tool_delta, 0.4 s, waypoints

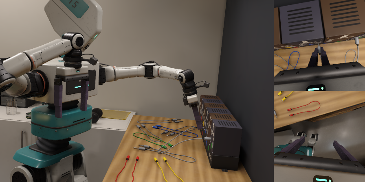R -224 308 1198, 0 100 0, -50 0 -87, 128. L 339 445 1581, 34 94 -3, -10 0 -100, 13. Base. Camera 552, 1 18 98, 100 -6 0

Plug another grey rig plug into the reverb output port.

R500500500 L528499510500501500487 B500500500
